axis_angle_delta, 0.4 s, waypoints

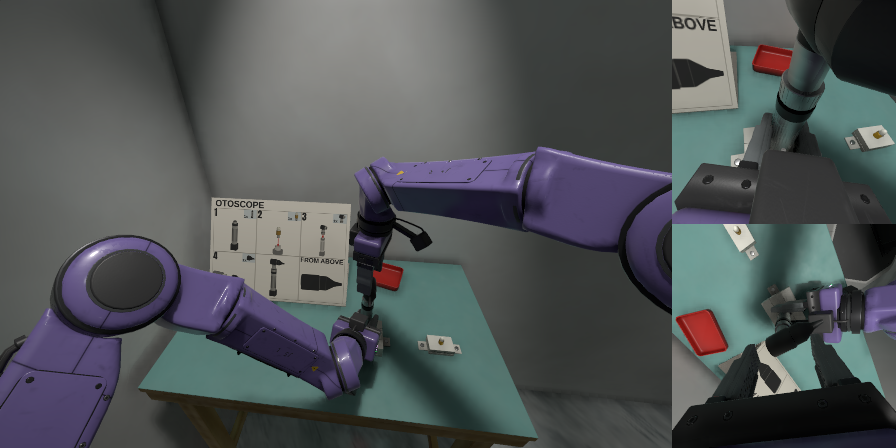R 535 -84 229, 1 0 -100, -89 45 -1, 64. L 542 -87 78, 81 -38 -45, -42 -91 0, 30. Camera 139 -2 615, 84 -2 -54, -2 -100 0

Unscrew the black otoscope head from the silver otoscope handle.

right position: 0.0 0.0 -3.0; rotation: 0.01 0.01 -1.00 55.9
left position: 0.0 0.0 0.0; rotation: 0.65 0.71 0.28 0.1; gripper: 2.0
